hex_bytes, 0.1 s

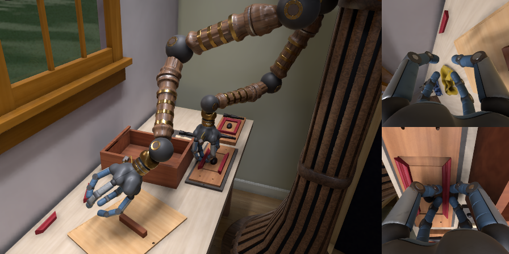R 109 827 1271, 0 100 -1, -46 1 89, 29, tips 0 -24 178, 26 2 178, 1 25 178, -24 0 178. L -282 721 802, -74 62 -25, 23 59 78, 50, tips 0 35 179, 35 0 178, 0 -34 179, -34 0 179. Base. Camera 867, 2 46 89, 100 -5 0

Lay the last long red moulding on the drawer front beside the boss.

800800800800800800CB38007B77FF8357FF7FF8008347FE7C87FF7FF800800800800800800BEA800800800800800800800800800800800800800800800
